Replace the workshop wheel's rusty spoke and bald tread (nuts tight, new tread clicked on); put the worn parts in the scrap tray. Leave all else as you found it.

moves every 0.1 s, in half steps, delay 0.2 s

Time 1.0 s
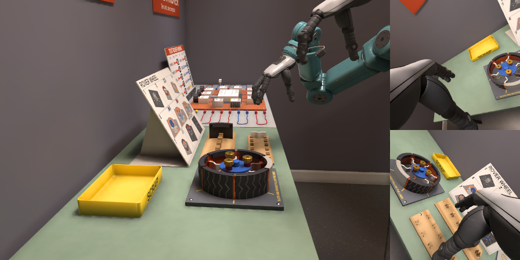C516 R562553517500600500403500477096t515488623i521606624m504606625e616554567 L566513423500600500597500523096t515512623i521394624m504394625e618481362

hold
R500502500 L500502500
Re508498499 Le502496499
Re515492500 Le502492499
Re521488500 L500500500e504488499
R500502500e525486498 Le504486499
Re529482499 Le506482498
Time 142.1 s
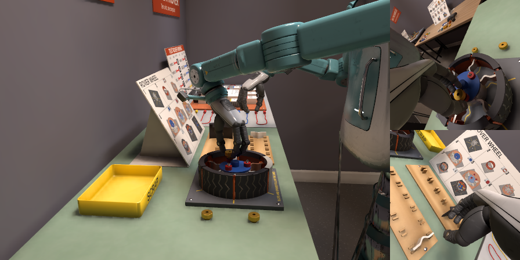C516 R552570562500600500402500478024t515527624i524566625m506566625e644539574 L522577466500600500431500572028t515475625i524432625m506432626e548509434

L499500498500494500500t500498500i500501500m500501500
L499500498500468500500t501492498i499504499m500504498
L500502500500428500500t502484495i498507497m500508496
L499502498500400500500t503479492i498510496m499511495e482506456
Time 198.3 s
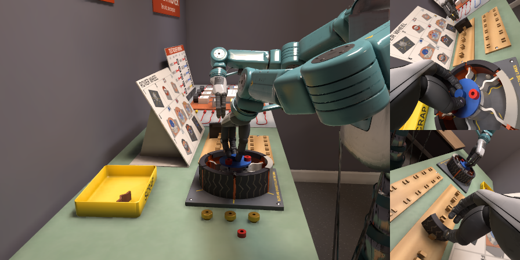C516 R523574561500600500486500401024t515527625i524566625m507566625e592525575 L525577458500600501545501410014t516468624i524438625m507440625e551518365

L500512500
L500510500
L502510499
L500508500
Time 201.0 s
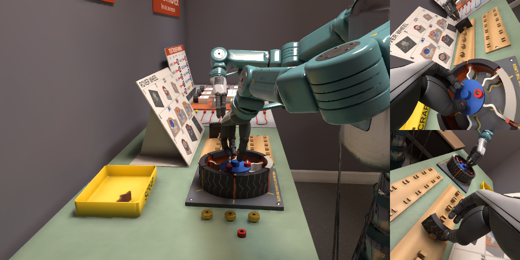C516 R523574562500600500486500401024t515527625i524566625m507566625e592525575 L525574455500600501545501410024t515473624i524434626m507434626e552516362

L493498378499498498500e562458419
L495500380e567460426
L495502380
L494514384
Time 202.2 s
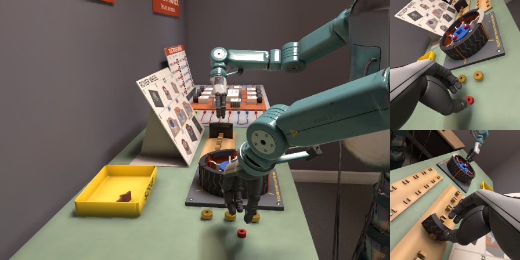C516 R523574561500600500486500401024t515527625i524566625m507566625e592525575 L522587402500600500545501411024t515473624i524434626m507434626e577507335

hold
L500500500
L500502500
L500512500
L502522499
L502526499
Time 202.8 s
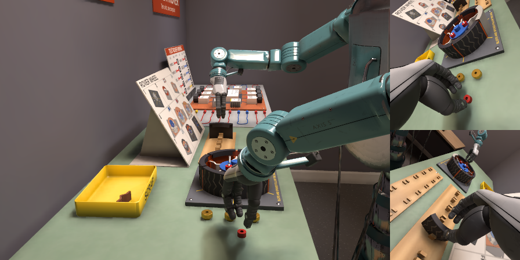C516 R523574561500600500486500401024t515527625i524566625m507566625e592525575 L522589402499600500545500411024t515473624i524434626m507434626e576508335

L502524499
L500520500
L499518498
L502512499
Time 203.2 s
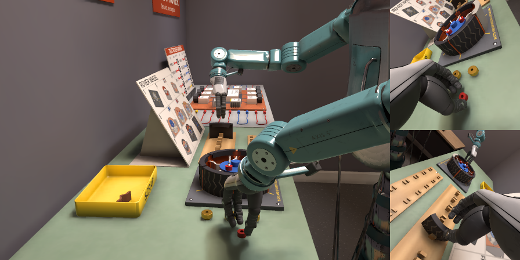C516 R523574561500600500486500401024t515527625i524566625m507566625e592525575 L523594402500600500545500411024t515473624i524434626m507434626e575510336

L502504499
hold
hold
Lt500494500i500506500m500506500
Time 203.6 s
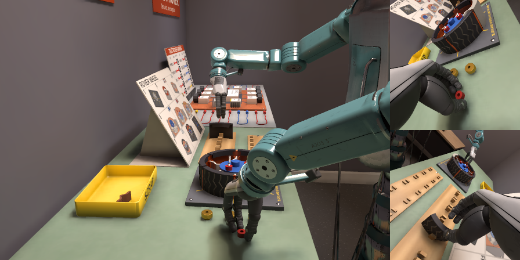C516 R523574561500600500486500401024t515527625i524566625m507566625e592525575 L523596402500600500545500411024t515473624i524434626m507434626e575511337

hold
Li500506500m500507500
Lt500495500i500506500m500507500
Lt500498500i500506500m500507499
Li500502499m500502499
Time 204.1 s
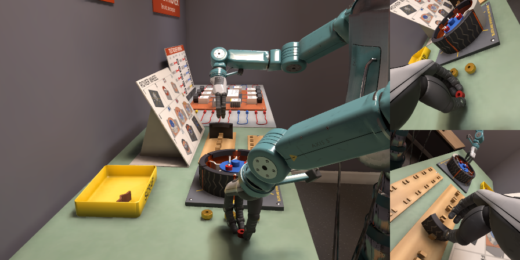C516 R523574561500600500486500401024t515527625i524566625m507566625e592525575 L523596402500600500545500411013t516467625i524440626m507440626e575511337

Lt500493498i499502499m499503498
Lt501488496i499503498m499504497
Lt501486495i499505498m499506497
Lt501488496i499506498
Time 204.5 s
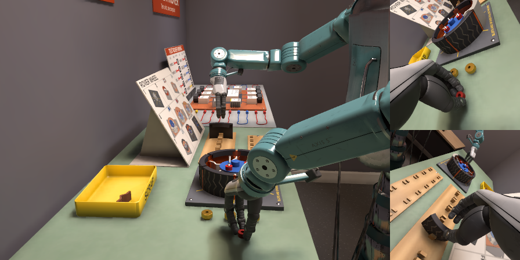C516 R523574561500600500486500401024t515527625i524566625m507566625e592525575 L523596402499600500545500411011t515468625i524442626m507442626e575511337

L500490500500498500500i499508498m500507498
L500472500500492500500t500489497
L498444501500482500500
L501418502499470498500
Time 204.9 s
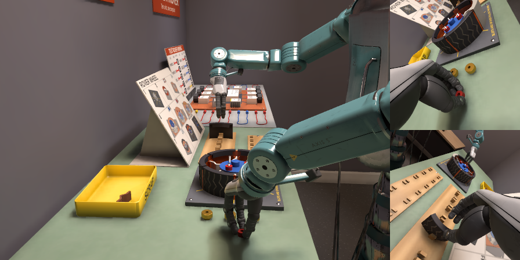C516 R523574561500600500486500401024t515527625i524566625m507566625e592525575 L523596402500600500546500411008t516465624i524442626m506443626e575510336

L502408518499460498500
L502414546499452498500
L499434576500448500500e465508522
L497464602500448500500
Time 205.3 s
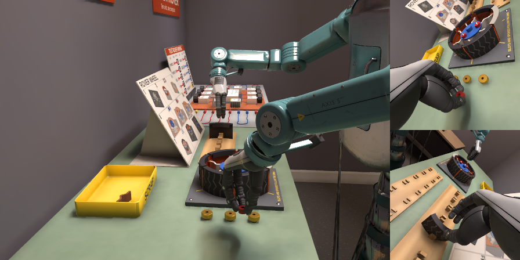C516 R523574561500600500486500401024t515527625i524566625m507566625e592525575 L523581403500600500562500422008t515466624i525443626m506443626e579505333

L496488619501446502500
L498498625501446502500
L500500624501446502500t501487496i498506498m500506497
L500500624500446500500e421562647
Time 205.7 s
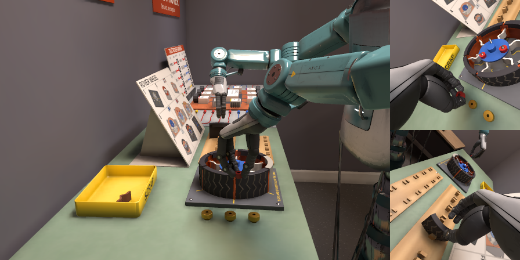C516 R523574561500600500486500401024t515527625i524566625m507566625e592525575 L523572423500600499587499450008t515466624i525443626m506443626e568512342

L500502624500448500500e436550659
L499504620500450500500e456542663
L503512602500456500500e479536643
L504522570500468500500
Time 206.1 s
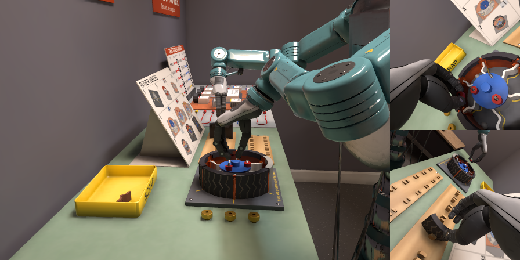C516 R523574561500600500486500401024t515527625i524566625m507566625e592525575 L522571449500600500599500487008t515466624i524443626m507443626e551525372

L502524539500480500500
L500514515
hold
L500500500
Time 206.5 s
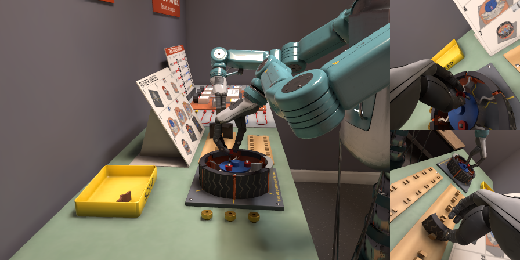C516 R523574562500600500486500401024t515527625i524566625m507566625e592525575 L522575465500600500599500512008t515466624i524443626m507443626e549531394

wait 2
L500502500
L499504498
L499508498
L499510498
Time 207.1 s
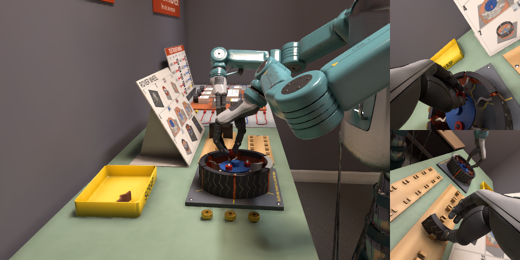C516 R523574561500600500486500401024t515527625i524566625m507566625e592525575 L522575465500600500599500512008t515466624i524443626m507443626e549531395

L500512500
L500512500
L500512500
L500510500
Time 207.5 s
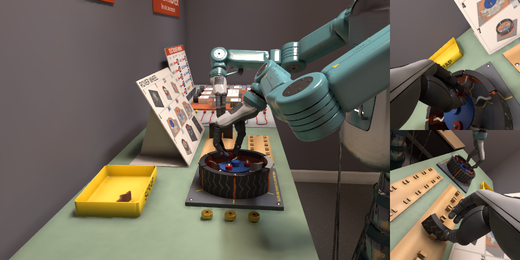C516 R523574561500600500486500401024t515527625i524566625m507566625e592525575 L522578465500600500599500512008t515466624i524443626m507443626e550532395

L500510500
L500510500
L500508500
L500506500
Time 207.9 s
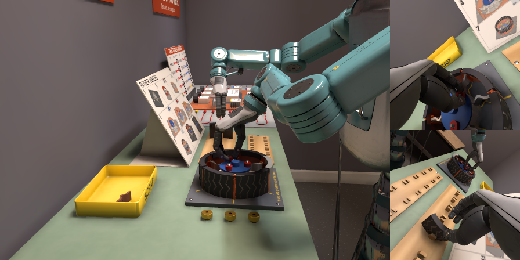C516 R523574561500600500486500401024t515527625i524566625m507566625e592525575 L522580465500600500599500512008t515466624i524443626m507443626e550533395

hold
hold
Lt501490497i499505498m500504498
Lt500496499i499502499m500502499
Lt500501500i500499500m500499500
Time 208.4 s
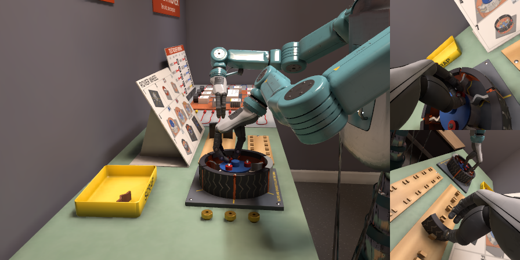C516 R523574561500600500486500401024t515527625i524566625m507566625e592525575 L522581465500600500599500512008t515466624i524443626m507443626e551534395

Lt500501500i500499500m500499500
Lt500502500i500498500m500498500
Lt500502500i500498500m500498500
Lt500505500i500494500m500494500
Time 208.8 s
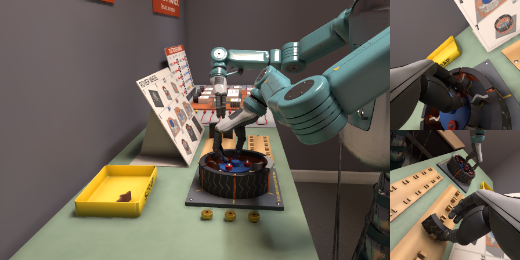C516 R523574561500600500486500401024t515527625i524566625m507566625e592525575 L522581465500600500599500512011t515468625i524441626m507442626e551534395

Lt500511499i500489499m500486499
Lt500513499
Lt500507500m500493500
Lt500500501i500498500m500499500
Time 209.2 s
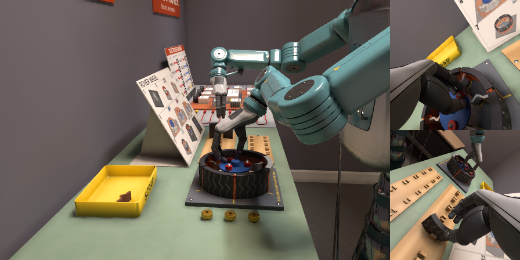C516 R523574561500600500486500401024t515527625i524566625m507566625e592525575 L522581465500600500599500512023t515473625i524435626m507435626e551534395

Lt500497500
L500498500t500497500
L500486500500502500500
L499470496500506500500
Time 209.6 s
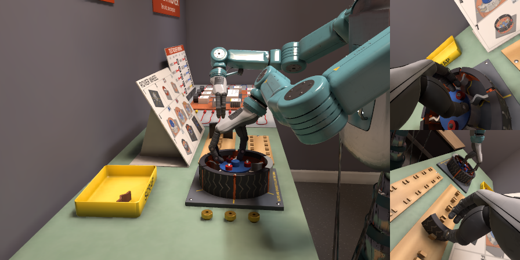C516 R523574561500600500486500401024t515527625i524566625m507566625e592525575 L522581465500600500599500512035t515479625i524429625m507429625e551534395

L496456476500522500500
L494450449500540500500e487456414
L491464415500558500500e505446366
L491484387500568500500e533442334
